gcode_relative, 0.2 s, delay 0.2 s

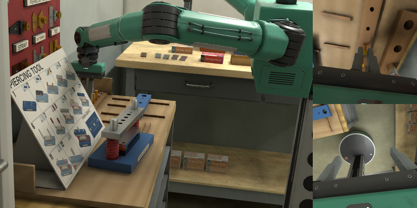R 410 -203 341, 0 1 -100, 0 -100 -1, 110. L 698 204 86, 0 0 -100, 100 3 0, 10. Base. Camera 253 1670 566, 13 -94 -31, -99 -16 6

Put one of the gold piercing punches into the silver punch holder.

T1 G91 G1 X0.3 Y-0.5 Z-0.2
T2 G91 G1 X-16.6 Y18.6 Z16.3 A0.0 B0.1 C-0.5 S0.4
